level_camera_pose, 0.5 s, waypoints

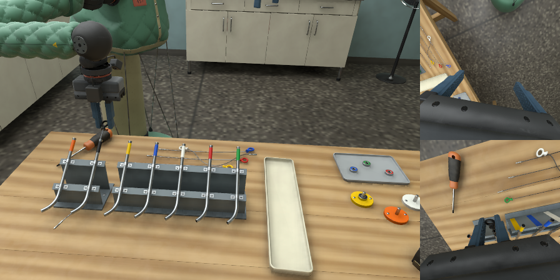R -264 420 724, 0 100 -5, 100 0 -6, 21. L 192 184 1137, 0 100 0, 62 0 79, 110. Camera 568, 1 54 84, 100 -2 0
R434605431500600495600500494021 L548546534500600500562500579110

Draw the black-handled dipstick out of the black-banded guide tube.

R435600439499599488600500493000
